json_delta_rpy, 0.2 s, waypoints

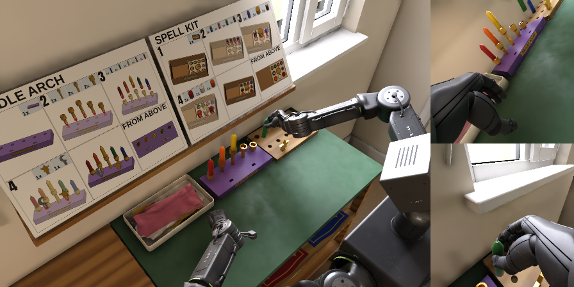R 650 -210 163, 61 32 -72, 46 -89 0, 14, tips 13 27 104, 20 54 105, 6 54 104, -9 35 48, -18 35 43. L 467 187 69, 15 -8 -99, -88 45 -17, 38, tips 13 -14 105, 18 -64 105, 3 -64 105, -10 -65 102, -23 -67 92. Base. Camera 19 597 1091, 53 -45 -72, -65 -76 0

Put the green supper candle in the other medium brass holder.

{"right": {"position": {"x": 0.5, "y": 33.1, "z": 9.5}, "rotation": {"roll": -0.3, "pitch": 0.4, "yaw": 9.0}, "grip": 0.00, "thumb": {"thumb_x": 1.0, "thumb_y": 11.0, "thumb_z": -3.6}, "index": {"index_x": -0.7, "index_y": -5.8, "index_z": -1.6}, "middle": {"middle_x": -0.3, "middle_y": -5.6, "middle_z": -2.0}, "ring": {"ring_x": -0.2, "ring_y": 0.1, "ring_z": -0.3}, "little": {"little_x": 0.3, "little_y": 0.1, "little_z": 0.1}}, "left": {"position": {"x": -0.1, "y": 0.1, "z": 0.1}, "thumb": {"thumb_x": 0.0, "thumb_y": 0.1, "thumb_z": 0.0}, "index": {"index_x": 0.0, "index_y": -0.1, "index_z": 0.0}, "middle": {"middle_x": 0.0, "middle_y": -0.1, "middle_z": 0.0}, "ring": {"ring_x": 0.0, "ring_y": 0.7, "ring_z": 0.0}, "little": {"little_x": -0.1, "little_y": -0.1, "little_z": 0.0}}, "base": {"forward": 0.0, "left": -0.1, "turn_left": 0.0}}
